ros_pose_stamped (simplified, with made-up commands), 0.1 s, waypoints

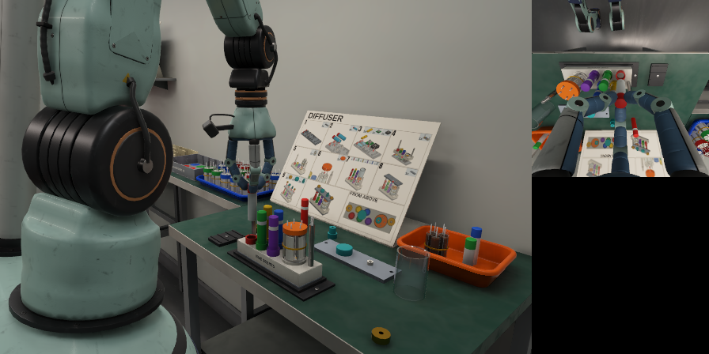R 274 114 162, 1 0 -100, 52 85 1, 13, tips 0 -14 146, 12 7 146, -13 8 146. Base. Camera -169 -441 360, 63 73 -25, 76 -65 0
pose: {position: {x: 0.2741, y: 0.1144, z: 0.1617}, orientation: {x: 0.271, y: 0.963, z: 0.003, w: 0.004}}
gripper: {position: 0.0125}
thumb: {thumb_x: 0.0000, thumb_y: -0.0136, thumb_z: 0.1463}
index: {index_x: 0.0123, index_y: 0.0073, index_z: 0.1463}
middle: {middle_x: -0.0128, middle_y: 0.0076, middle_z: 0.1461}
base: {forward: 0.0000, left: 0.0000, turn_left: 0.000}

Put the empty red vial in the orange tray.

pose: {position: {x: 0.2892, y: 0.1013, z: 0.2117}, orientation: {x: 0.275, y: 0.961, z: 0.002, w: 0.001}}
gripper: {position: 0.0000}
thumb: {thumb_x: 0.0000, thumb_y: -0.0038, thumb_z: 0.1419}
index: {index_x: -0.0015, index_y: -0.0005, index_z: 0.1387}
middle: {middle_x: 0.0002, middle_y: 0.0002, middle_z: 0.1389}
base: {forward: -0.0002, left: 0.0001, turn_left: 0.000}
